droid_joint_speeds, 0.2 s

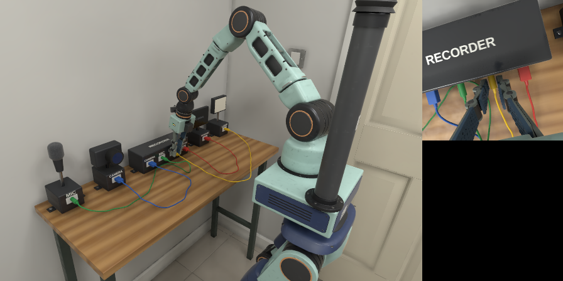R joints 12 44 12 102 -19 23 13, 594 -22 58, 23 1 -97, 1 -100 0, 19. Torso joints 388. Base. Camera -203 752 622, 56 -72 -42, -77 -63 4

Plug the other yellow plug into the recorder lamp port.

[0.00, 0.00, 0.00, 0.00, 0.00, 0.00, 0.00, 0.79, 0.000, 0.000, 0.000, 0.00]
